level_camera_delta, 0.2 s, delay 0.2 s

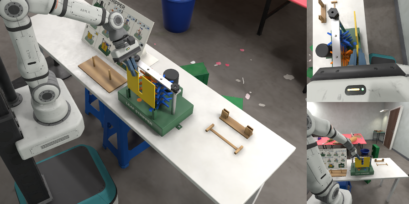R -66 1001 1037, 37 84 -40, -73 0 -68, 3. Base. Camera 1252, 1 75 66, 100 -1 0

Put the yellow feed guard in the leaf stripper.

R500521499500500500497 B500500500
